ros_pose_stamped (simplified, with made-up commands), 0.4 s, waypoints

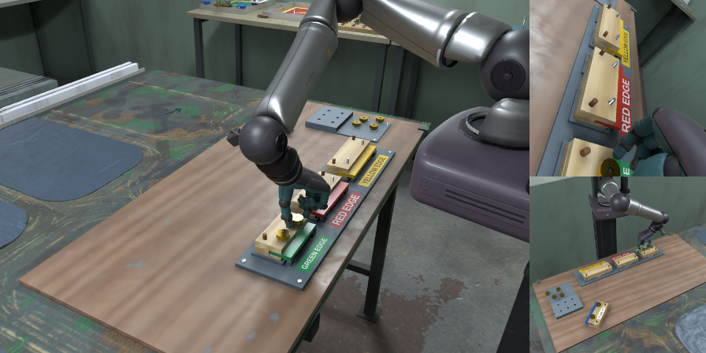R 351 154 60, 0 0 -100, -13 -99 0, 19, tips 15 23 124, 15 70 125, 6 44 74, -10 41 66, -21 39 59. Base. Camera -96 808 602, 55 -67 -50, -77 -64 1
pose: {position: {x: 0.3506, y: 0.1541, z: 0.0601}, orientation: {x: -0.998, y: 0.065, z: -0.001, w: 0.001}}
gripper: {position: 0.0191}
thumb: {thumb_x: 0.0147, thumb_y: 0.0227, thumb_z: 0.1241}
index: {index_x: 0.0152, index_y: 0.0700, index_z: 0.1250}
middle: {middle_x: 0.0065, middle_y: 0.0437, middle_z: 0.0740}
ring: {ring_x: -0.0097, ring_y: 0.0405, ring_z: 0.0658}
little: {little_x: -0.0215, little_y: 0.0391, little_z: 0.0594}
base: {forward: 0.0000, left: 0.0000, turn_left: 0.000}

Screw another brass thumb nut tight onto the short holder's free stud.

pose: {position: {x: 0.3529, y: 0.1539, z: 0.0598}, orientation: {x: -0.998, y: 0.066, z: -0.001, w: 0.001}}
gripper: {position: 0.0156}
thumb: {thumb_x: 0.0147, thumb_y: 0.0267, thumb_z: 0.1241}
index: {index_x: 0.0152, index_y: 0.0670, index_z: 0.1250}
middle: {middle_x: 0.0064, middle_y: 0.0437, middle_z: 0.0741}
ring: {ring_x: -0.0098, ring_y: 0.0405, ring_z: 0.0659}
little: {little_x: -0.0207, little_y: 0.0391, little_z: 0.0586}
base: {forward: 0.0001, left: 0.0001, turn_left: 0.001}
